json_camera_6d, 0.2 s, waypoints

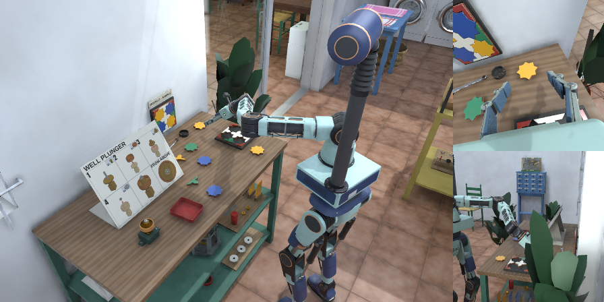R -80 -178 2002, -64 25 73, 56 -49 66, 94. Base. Camera 1153, 0 -80 -61
{"arm": {"position": [-0.080, -0.178, 2.002], "rotation": [-0.527, -0.832, -0.173, 0.562, -0.494, 0.663], "gripper": 0.094}, "base": [0.000, 0.000, 0.000]}

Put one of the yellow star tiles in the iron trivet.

{"arm": {"position": [-0.104, -0.179, 2.015], "rotation": [-0.518, -0.836, -0.181, 0.568, -0.494, 0.659], "gripper": 0.094}, "base": [0.000, 0.000, 0.000]}
